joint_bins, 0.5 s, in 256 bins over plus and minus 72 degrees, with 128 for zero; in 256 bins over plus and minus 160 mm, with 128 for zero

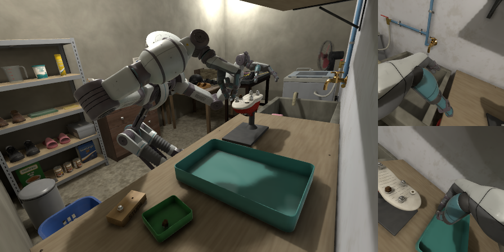R joints 8 97 58 128 80 -85 54, 595 -408 268, 7 -2 -100, 98 -19 7, 0, tips 21 43 153, 24 69 155, 9 55 79. L joints 81 33 -7 113 55 -89 61, 797 208 222, 19 -71 -68, -97 -23 -3, 119, tips 21 13 152, 30 -130 154, 6 -130 154. Torso joints 288. Camera 648 -1241 467, -27 89 -37, 96 25 -8

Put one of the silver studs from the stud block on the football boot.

118 150 130 120 133 143 134 0 129 129 128 128 129 128 128 129 127 128 128 128 128 128 128 128 255 128 128 128 128 128 128 128 128 128 128
